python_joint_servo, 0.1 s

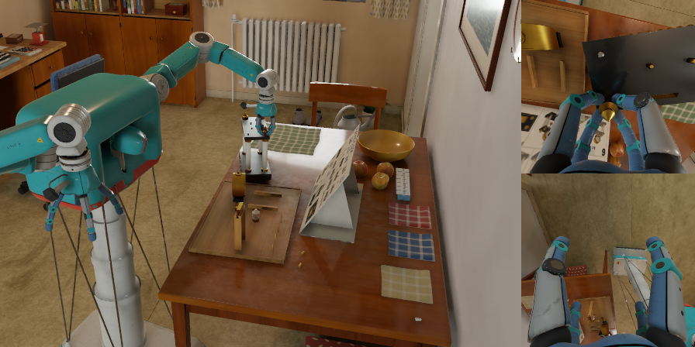R joints 87 101 -59 100 112 -110 -115, 359 -483 1209, -1 0 -100, -76 65 1, 126, tips 0 -73 123, 72 0 123, 0 72 123, -72 0 123. L joints 21 105 -38 98 -77 71 161, 337 592 964, -1 0 -100, -92 40 1, 19, tips 0 16 122, 16 0 122, 0 -16 122, -16 0 122. Torso joints 477. Base. Camera 1064 -1227 1847, -33 81 -48, 92 39 2
right.servo_j([1.512, 1.758, -1.033, 1.737, 1.955, -1.928, -2.016])
right.gripper.move(0.126)
right.move_thumb(0.000, -0.073, 0.123)
right.move_index(0.072, 0.000, 0.123)
right.move_middle(0.000, 0.072, 0.123)
right.move_ring(-0.072, 0.000, 0.123)
left.servo_j([0.366, 1.834, -0.666, 1.715, -1.339, 1.235, 2.804])
left.gripper.move(0.019)
left.move_thumb(0.000, 0.016, 0.122)
left.move_index(0.016, 0.000, 0.122)
left.move_middle(0.000, -0.016, 0.122)
left.move_ring(-0.016, 0.000, 0.122)
torso.move(0.477)
base.move(0.000, 0.000, 0.000)

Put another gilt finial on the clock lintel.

right.servo_j([1.511, 1.757, -1.034, 1.737, 1.955, -1.928, -2.016])
left.servo_j([0.362, 1.835, -0.662, 1.710, -1.329, 1.233, 2.701])
left.gripper.move(0.004)
left.move_thumb(0.000, 0.005, 0.116)
left.move_index(-0.001, 0.001, 0.113)
left.move_middle(0.000, 0.001, 0.113)
left.move_ring(-0.002, 0.001, 0.115)
